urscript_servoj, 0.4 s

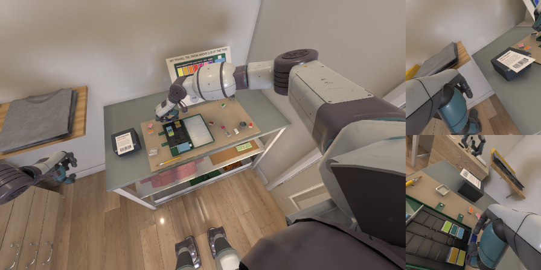R joints 82 31 -102 86 85 -37 -32, 692 -3 57, 16 -11 -98, 14 99 -9, 12, tips 25 35 133, 26 79 135, 9 56 79. L joints -3 82 -19 124 32 -47 61, 482 441 111, -1 0 -100, -100 -8 1, 17, tips 24 -32 133, 26 -84 135, 8 -54 93. Torso joints 565. Camera 100 -21 732, 53 -17 -83, -31 -95 0
servoj([1.4280, 0.5391, -1.7784, 1.4949, 1.4840, -0.6412, -0.5662]) # right
rq_move(229) # right
set_thumb([0.025, 0.035, 0.133]) # right
set_index([0.026, 0.079, 0.135]) # right
set_middle([0.009, 0.056, 0.079]) # right
servoj([-0.0593, 1.4373, -0.3240, 2.1642, 0.5624, -0.8263, 1.0723]) # left
rq_move(219) # left
set_thumb([0.024, -0.032, 0.133]) # left
set_index([0.026, -0.084, 0.135]) # left
set_middle([0.008, -0.054, 0.093]) # left
set_torso([0.565])

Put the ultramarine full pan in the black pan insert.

servoj([1.4023, 0.4824, -1.7622, 1.4229, 1.6003, -0.7103, -0.8039]) # right
rq_move(255) # right
set_thumb([0.025, 0.039, 0.131]) # right
set_index([0.027, 0.073, 0.133]) # right
servoj([-0.0617, 1.4392, -0.3235, 2.1644, 0.5615, -0.8232, 1.0748]) # left
rq_move(218) # left
